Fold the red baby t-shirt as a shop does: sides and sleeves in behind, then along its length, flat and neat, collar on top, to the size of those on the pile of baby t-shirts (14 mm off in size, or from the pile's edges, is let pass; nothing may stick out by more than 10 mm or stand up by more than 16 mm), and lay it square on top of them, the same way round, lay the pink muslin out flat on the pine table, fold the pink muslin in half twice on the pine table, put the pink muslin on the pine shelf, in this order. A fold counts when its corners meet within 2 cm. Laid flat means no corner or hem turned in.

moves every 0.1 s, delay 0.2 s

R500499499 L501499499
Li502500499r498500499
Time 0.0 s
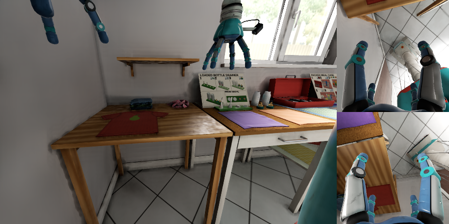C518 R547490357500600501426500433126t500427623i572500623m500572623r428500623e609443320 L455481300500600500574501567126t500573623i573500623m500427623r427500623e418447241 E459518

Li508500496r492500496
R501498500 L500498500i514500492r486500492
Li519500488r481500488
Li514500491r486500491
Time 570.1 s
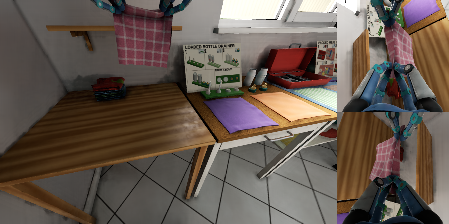C537 R498487357433566534529481594001t500494624i505500627m500509625r491500625e594480310 L467487350546567559566519427004t500508624i509500625m500491625r492500624e429506274 E489537

R502477500e502476499 L498477499e499479499
R502476500e502476500 L498476499e499478500
R502479499e502478500 L498479498e499480499
R502479500e502477499 L498479498e499480499
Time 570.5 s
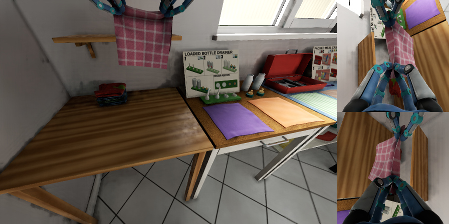C537 R498487357433566534529481594001t500494624i505500627m500509625r491500625e594479310 L467487351546567559566519427004t500508624i509500625m500491625r492500624e429506274 E489537

R502477499e502476500 L498477499e500479500
R502477499e501476500 L499477499e500479500
R502478499e501477500 L499478498e499480499
R502479500e502477500 L498479498e499480499
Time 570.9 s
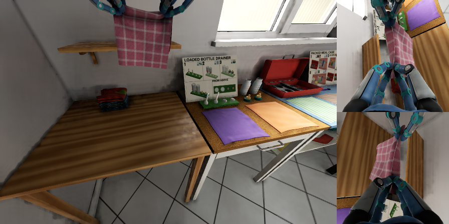C537 R498487357433566534529481594001t500494624i505500627m500509625r491500625e594478310 L467487351546567559566519427004t500508624i509500625m500491625r492500624e429506274 E489537

R502478500e502477500 L498479499e499480499
R502478499e502477500 L498478499e500479499
R502479499e502477499 L498479499e500480499
R502482499e502478499 L498482498e499482498
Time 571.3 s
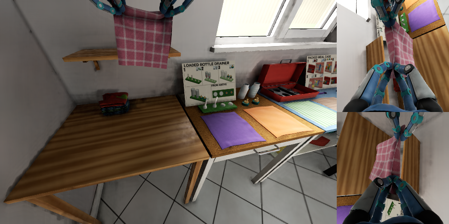C537 R498487357434566534529481594001t500494624i505500627m500509625r491500625e595477310 L467487351546567559566519427004t500508624i509500625m500491625r492500624e429506274 E489537

R502486499e502482499 L498486498e499486498
R502491499e502487499 L498490499e499491499
R502495500 L499495499
R502497500
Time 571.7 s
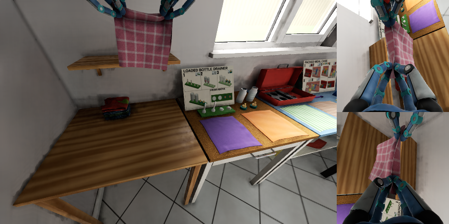C537 R498489357433566534529481594001t500494624i505500627m500509625r491500625e595477310 L467489351545567559566519427004t500508624i509500625m500491625r492500624e429507273 E489537

hold
hold
hold
hold
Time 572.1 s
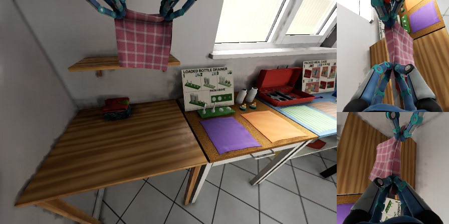C537 R498489357434566534529481594001t500494624i505500627m500509625r491500625e595477310 L467489351545567559566519427004t500508624i509500625m500491625r492500624e429507273 E489537

hold
hold
hold
hold
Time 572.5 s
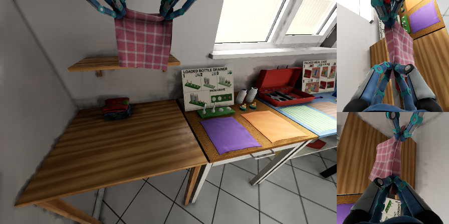C537 R498489357434566534529481594001t500494624i505500627m500509625r491500625e595477310 L467489351545567559566519427004t500508624i509500625m500491625r492500624e429507273 E489537

hold
hold
hold
hold
hold
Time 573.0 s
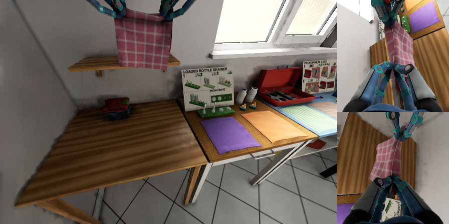C537 R498489357434566534529481594001t500494624i505500627m500509625r491500625e595477310 L467489351545567559566519427004t500508624i509500625m500491625r492500624e429507273 E489537

B505500504
B518500513
B533501527
L495501505 B544501537
R498502506 L494501504 B549501540
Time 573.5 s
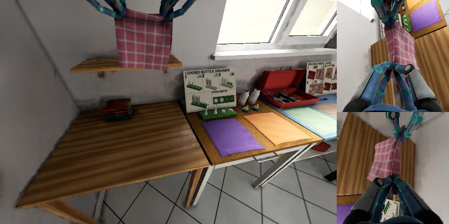C536 R498488357433566535529480594001t500494624i505500627m500509625r491500625e596477309 L467488351545567559566520428004t500508624i509500625m500491625r492500624e429507274 E489537

B546502538
B536503526
R503496495 L499496495 B521504506
B513505489
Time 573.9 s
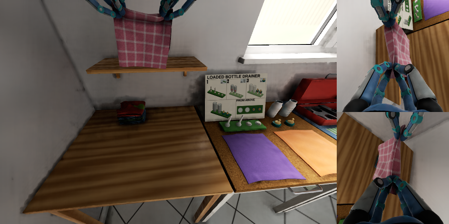C537 R497489357433567534529481594001t500494624i505500627m500509625r491500625e597477306 L467489350545567559566519427004t500508624i509500625m500491625r492500624e430507271 E489537

B520505485
B533504478
R499503509 L495503508 B543503466
R501504510 L497503509 B549502458
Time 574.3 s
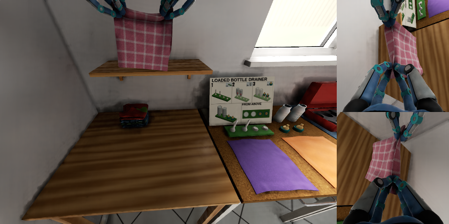C536 R498488357433566535529480594001t500494624i505500627m500509625r491500625e595477311 L467488350545566560566520428004t500508624i509500625m500491625r492500624e428507274 E489537

B547501457
L502495494 B537500465
B522499479
hold
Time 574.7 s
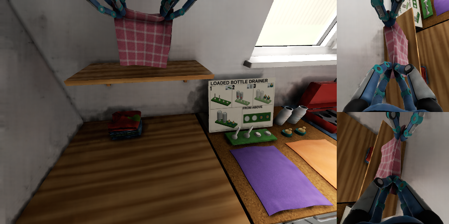C537 R498489357434567534529481594001t500494624i505500627m500509625r491500625e595477307 L467489351546567559566519427004t500508624i509500625m500491625r492500624e429507269 E489537

L498497495
R502498498
hold
hold
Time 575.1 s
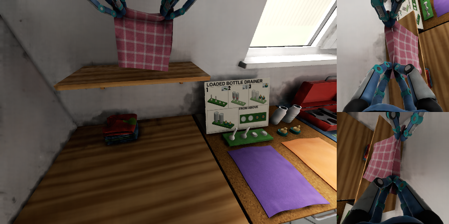C537 R498488357433566534529481594001t500494624i505500627m500509625r491500625e596477310 L467489350545567559566519427004t500508624i509500625m500491625r492500624e429507274 E489537

hold
hold
hold
hold
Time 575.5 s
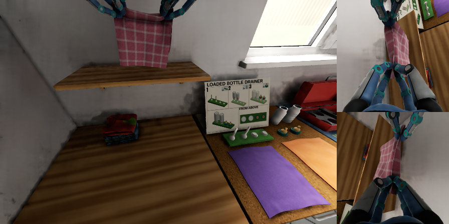C537 R498489357433566534529481594001t500494624i505500627m500509625r491500625e595477310 L467489351545567559566519427004t500508624i509500625m500491625r492500624e429507273 E489537

L498499500
R500499499500500500500 L500499499500500500500 B500500500
hold
Lr522500485
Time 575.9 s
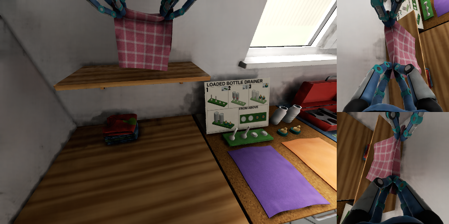C537 R498489357433566534529481594001t500494624i505500627m500509625r491500625e595477310 L467489351545567559566519427004t500508624i509500625m500491625r492500624e429507273 E489537

hold
hold
L500498499
R501498499
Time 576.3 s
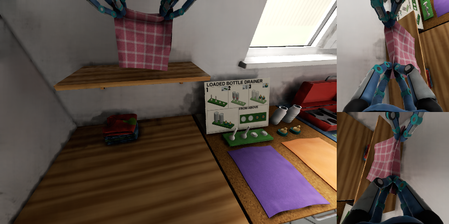C537 R497489357433566534529481594001t500494624i505500627m500508625r491500625e595477310 L467489351546567559566519427004t500508624i509500625m500491625r492500624e429507273 E489537

hold
hold
hold
hold
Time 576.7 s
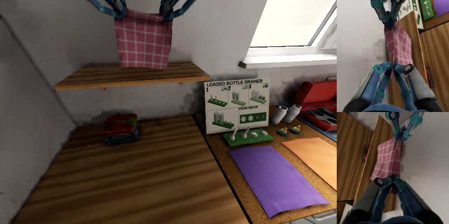C537 R498489357433566534529481594001t500494624i505500627m500508625r491500625e595477310 L467489351546567559566519427004t500508624i509500625m500491625r492500624e429507273 E489537

hold
hold
hold
hold
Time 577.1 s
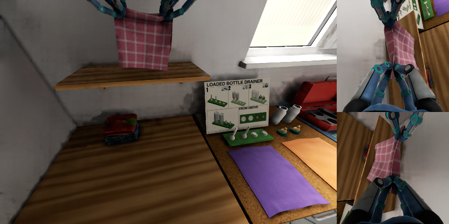C537 R498489357433566534529481594001t500494624i505500627m500508625r491500625e595477310 L467489351546567559566519427004t500508624i509500625m500491625r492500624e429507273 E489537

hold
hold
hold
hold
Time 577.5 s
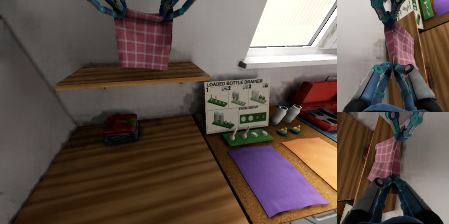C537 R498489357433566534529481594001t500494624i505500627m500508625r491500625e595477310 L467489351546567559566519427004t500508624i509500625m500491625r492500624e429507273 E489537

hold
hold
hold
R500499502 L498498504501501500500
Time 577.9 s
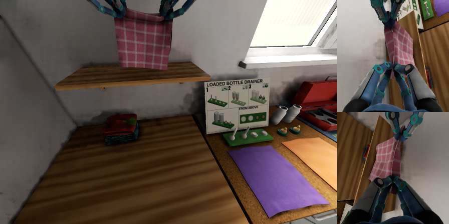C537 R498489357433566534529481594001t500494624i505500627m500508625r491500625e595477310 L467489351546567559566519427004t500508624i509500625m500491625r492500624e429507273 E489537

R499499507501501500500 L496498510502502500500
R498499514503501500500 L494499517502502500500
R498499519504500500500 L494499521503501501500
R498499522504500500500 L495498523504500501500
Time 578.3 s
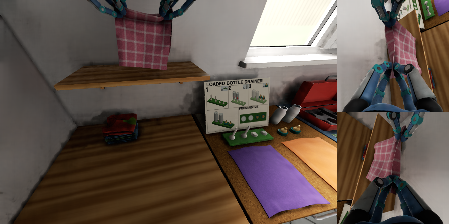C537 R497489359433566535530480593001t500494624i505500627m500508625r491500625e595477310 L467489354547566559565520426004t500508624i509500625m500491625r492500624e429506274 E489537

R498498523503500500500 L495498524504499501500
R497498524504500501500 L495498524504499501500
R497498526504500501500 L495498524504499501500
R497499526504500500500 L495498524504499501500
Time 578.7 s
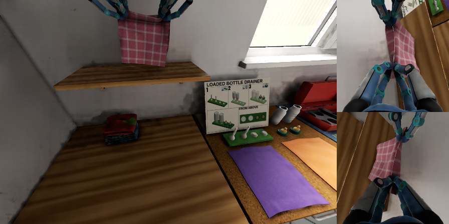C537 R495489369433564538529476593001t500494624i505500627m500509625r491500625e590477311 L465489364546563562564524427004t500508624i509500625m500491625r492500624e428502276 E489537

R497499525504500500500 L495499524504498501500
R497499524504501500500 L495499523504498501500
R497499524504501500500 L495500523503497501500
R497500524505501500500 L495501523504497502500
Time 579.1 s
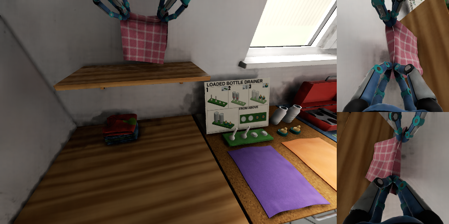C537 R494489380432561541529471591001t500494624i505500627m500509625r491500625e584476313 L463489375544561566565529430004t500508624i509500625m500491625r492500624e429496279 E489537

R497501524505502500500 L495501524504498502500
R498502523505502501500 L496502522504499502500
R498502521505501501500 L496502519505499502500
R499501514 L497501513
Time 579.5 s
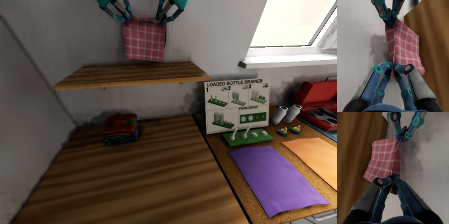C537 R492490390433558545530466589001t500494624i505500627m500509625r491500625e576476314 L461490385541558570566534433004t500508624i509500625m500491625r492500624e431488281 E489537

R500500508502501500500 L497500507502499500500
L498499502501499500500
hold
R501498499
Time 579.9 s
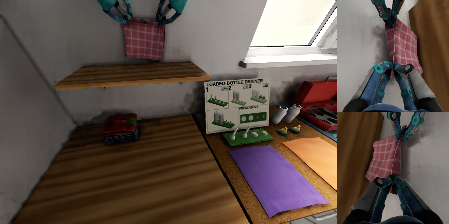C537 R491491396432556548531463588001t500494624i505500627m500509625r491500625e571475314 L460491391540556573566537435004t500508624i509500625m500491625r492500624e432482283 E489537

L499499499
hold
hold
hold
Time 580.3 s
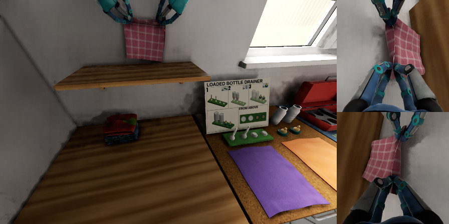C537 R491491396432556548531463587001t500494624i505500627m500509625r491500625e570475314 L460491391540556573566537435004t500508624i509500625m500491625r492500624e432482283 E489537

hold
hold
hold
hold
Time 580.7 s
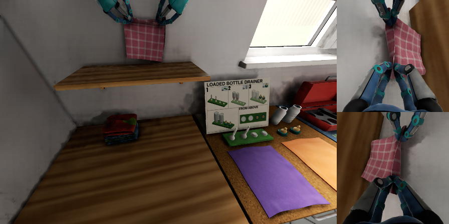C537 R491491396432556548531463587001t500494624i505500627m500509625r491500625e570475314 L460491391540556573566537435004t500508624i509500625m500491625r492500624e432482283 E489537

hold
hold
hold
hold
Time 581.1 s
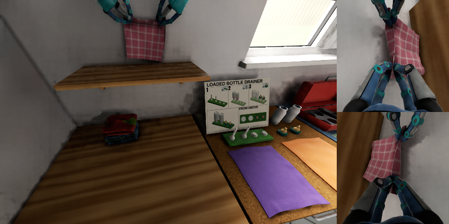C537 R491491396432556548531463587001t500494624i505500627m500509625r491500625e570475314 L460491391540556573566537435004t500508624i509500625m500491625r492500624e432482283 E489537

hold
R501502499 L499502498
R501506498 L499506497
R502510495501500499500 L500510495500501501500
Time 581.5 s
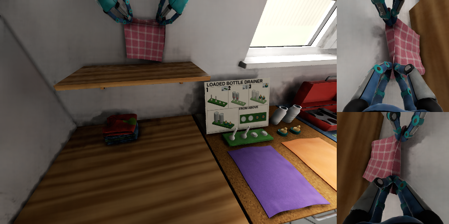C537 R491491396432556548531462587001t500494624i505500627m500509625r491500625e570475314 L460491391540556573566537435004t500508624i509500625m500491625r492500624e432482283 E489537

R503511492502499499500 L500512492501501502500
R503511489502498499500 L501511488501502502500
R504510487501497499500 L501510486501503502500
R504509486502497499500 L501509486502503502500
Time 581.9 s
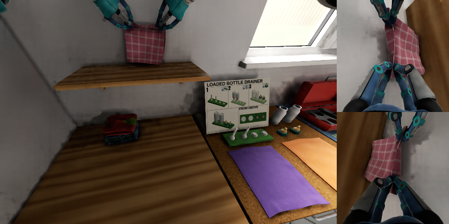C537 R491496394432556548530461587001t500494624i505500627m500509625r491500625e573478313 L461496389540556573565539434004t500508624i509500625m500491625r492500624e432487282 E489537

R503509486502497499500 L501510486502502502500
R503508485503498499500 L501509485502502502500
R503508485503498499500 L501508485502503502500
R504508485503498499500 L501509485502503502500
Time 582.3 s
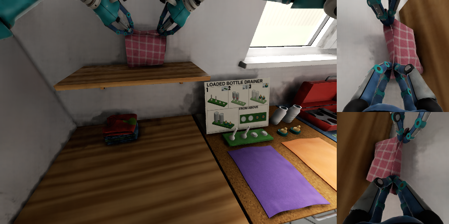C537 R492501389431555546525458587001t500494624i505500627m500509625r491500625e578482312 L461501384541555572561542433004t500508624i509500625m500491625r492500624e430496279 E489537

R504509485502497499500 L501509485502503502500
R503508486502497499500 L501509485502503502500
R503509486503498499500 L501509485502503502500
R503509486503498499500 L501510486502503502500
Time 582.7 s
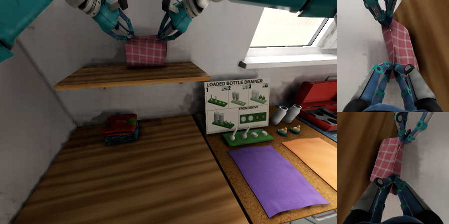C537 R493505383430555546521455586001t500494624i505500627m500509625r491500625e584486311 L462505378543554572557546432004t500508624i509500625m500491625r492500624e429504275 E489537

R503509486503497499500 L501510486502503503500
R503508487503497499500 L501509487502503503500
R503508487503498499500 L500508488502503502500
R502506490502498499500 L500506490502503501500
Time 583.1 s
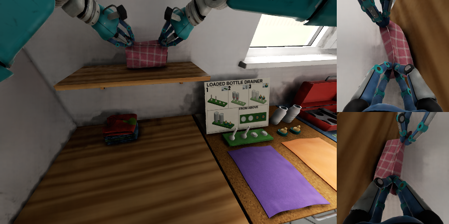C537 R494509378429553546518450585001t500495624i505500627m500509625r491500625e588489309 L463509373544554572552550431004t500508624i509500625m500491625r492500624e428511271 E489537

R502504493 L500504493
Re501506498 L500502496501501501500
R501500498501500500500
R501499499
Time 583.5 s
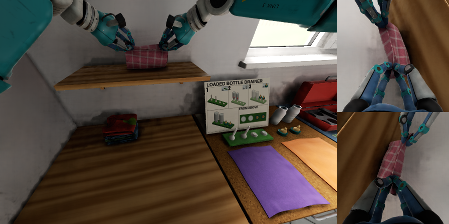C537 R495512375428553545515448584001t500495624i505500627m500509625r491500625e591491308 L464512370546553571549552430004t500508624i509500625m500491625r492500624e427515268 E489537

hold
hold
R501501497501500499500 L500501496
R502504494502499499500 L500504493501501501500
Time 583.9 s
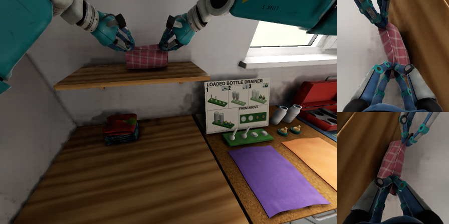C537 R495512375428553546515448584001t500495624i505500627m500509625r491500625e591492308 L464512369546553572549552430004t500508624i509500625m500491625r492500624e427516267 E489537

R503506490502498499500 L501507490502502502500
R503507488503497499500 L501508489503503502500
R503509488503497499500 L501509488503503503500
R502510488503497499500 L501509487502503503500
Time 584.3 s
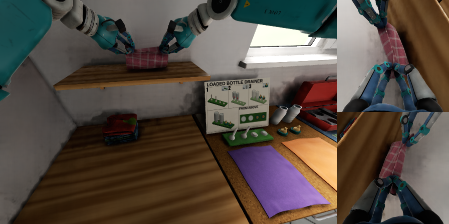C537 R495514372428553545512446583001t500495624i505500627m500509625r491500625e593493307 L464514367546552572547554430004t500508624i509500625m500491625r492500624e427518266 E489537

R502509488503498499500 L501509488502503502500
R503509488503498499500 L500510488502503502500
R503509488503497499500 L501510487503503502500
R503509488503497499500 L501509487503502502500
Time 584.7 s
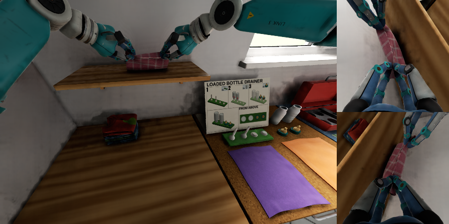C537 R496519367427552545509442581001t500495624i505500627m500509625r491500625e595496305 L465519362548551571542558430004t500508624i509500625m500491625r492500624e426522261 E489537

R502509488503498500500 L501509488502502502500
R502508488503498500500 L500509488502502502500
R502508489502498500500 L500509489502502501500
R503507491502499500500 L501508490502501500500
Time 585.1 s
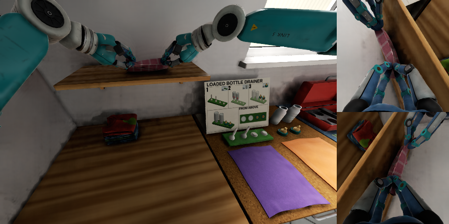C537 R497524363426550544505438579001t500495624i505500627m500509625r491500625e598499302 L466523358549550571538562431004t500508624i509500625m500491625r492500624e425527257 E489537

R503506492 L501506492502501500500
R502504494501500500500 L500504494
L499501496
hold
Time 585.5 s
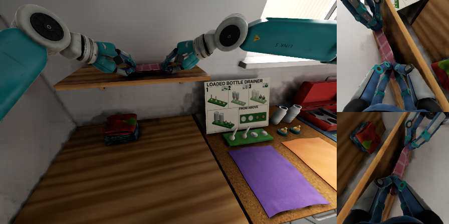C537 R497527360425549544504437577001t500495624i505500627m500509625r491500625e600502300 L466527354550548572536564432004t500508624i509500625m500491625r492500624e424531252 E489537

hold
hold
hold
Rt500517490i474500484m500475484r525500484 Li476500484r521500485
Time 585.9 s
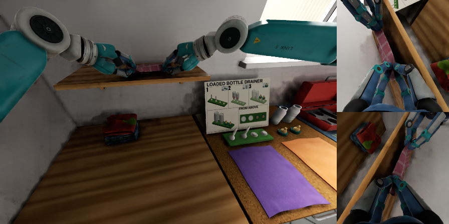C537 R497528359425549544504436577001t500495624i505500627m500509625r491500625e600503300 L466528354550548572536564432004t500508624i509500625m500491625r492500624e424531251 E489537

R501496500t500512492i481500488m500481488r519500488 Lt500489494i482500489m500518489r515500490
Rt500498497i502500497m500497495r503500495 Lt500503498i499500496m500501496r499500497
R501496499t500485499i517500498m500512498r489500498 L500497499t500512499i511500498m500489498r488500499
R501496499t500483499i521500498m500514498r488500498 Lt500514499i512500498m500487498r486500499
